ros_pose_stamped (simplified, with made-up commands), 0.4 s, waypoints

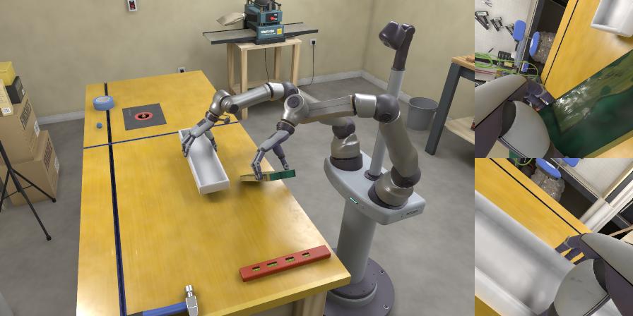R 737 -273 86, 4 2 -100, 100 6 4, 106, tips 31 -10 135, 30 127 130, 5 123 133, -18 121 130. L 595 161 207, 6 54 -84, -100 10 -1, 94, tips 16 5 138, 27 -105 139, 6 -105 138, -17 -106 134. Camera 1076 1099 958, -29 -78 -55, -93 36 -2
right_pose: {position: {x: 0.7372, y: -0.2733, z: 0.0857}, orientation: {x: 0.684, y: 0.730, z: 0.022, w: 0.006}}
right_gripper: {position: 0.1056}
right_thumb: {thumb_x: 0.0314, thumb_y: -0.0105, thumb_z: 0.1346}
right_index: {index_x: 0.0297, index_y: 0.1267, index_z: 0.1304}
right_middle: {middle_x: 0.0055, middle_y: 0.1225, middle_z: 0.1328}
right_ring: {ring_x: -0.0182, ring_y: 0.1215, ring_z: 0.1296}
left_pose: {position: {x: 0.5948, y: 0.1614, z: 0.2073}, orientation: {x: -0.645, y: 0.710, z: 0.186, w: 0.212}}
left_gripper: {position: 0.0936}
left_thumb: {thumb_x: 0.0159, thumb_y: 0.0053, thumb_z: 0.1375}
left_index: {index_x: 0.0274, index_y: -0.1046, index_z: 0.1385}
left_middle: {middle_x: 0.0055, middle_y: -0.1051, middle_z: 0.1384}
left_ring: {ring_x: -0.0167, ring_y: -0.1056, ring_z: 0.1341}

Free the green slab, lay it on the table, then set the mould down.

right_pose: {position: {x: 0.7369, y: -0.2735, z: 0.0890}, orientation: {x: 0.684, y: 0.729, z: 0.026, w: 0.004}}
right_gripper: {position: 0.1041}
right_thumb: {thumb_x: 0.0310, thumb_y: 0.0227, thumb_z: 0.1356}
right_index: {index_x: 0.0267, index_y: 0.1010, index_z: 0.1376}
right_middle: {middle_x: 0.0035, middle_y: 0.1115, middle_z: 0.1348}
right_ring: {ring_x: -0.0202, ring_y: 0.1185, ring_z: 0.1306}
left_pose: {position: {x: 0.5856, y: 0.2015, z: 0.1311}, orientation: {x: -0.683, y: 0.715, z: 0.100, w: 0.107}}
left_gripper: {position: 0.0783}
left_thumb: {thumb_x: 0.0155, thumb_y: -0.0367, thumb_z: 0.1384}
left_index: {index_x: 0.0274, index_y: -0.0796, index_z: 0.1395}
left_middle: {middle_x: 0.0045, middle_y: -0.0902, middle_z: 0.1374}
left_ring: {ring_x: -0.0177, ring_y: -0.0979, ring_z: 0.1349}
